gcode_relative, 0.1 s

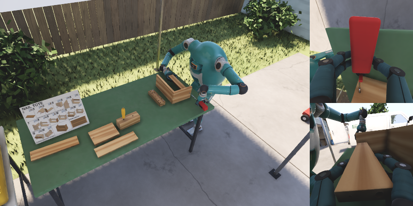R 333 -83 68, 4 100 0, 100 -4 -5, 44, tips 0 -32 145, 12 38 146, -12 20 146. L 337 333 70, -25 -17 -95, 97 -3 -25, 35, tips 0 27 145, 12 -25 146, -12 -25 146. Base. Camera 1496 1254 1359, -42 -60 -68, -84 53 5

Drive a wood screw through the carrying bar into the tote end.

T1 G91 G1 X0.0 Y0.0 Z0.0 A0.0 B0.0 C0.0 S28.3
T2 G91 G1 X-0.7 Y-3.3 Z0.1 A0.0 B0.0 C0.0 S20.5
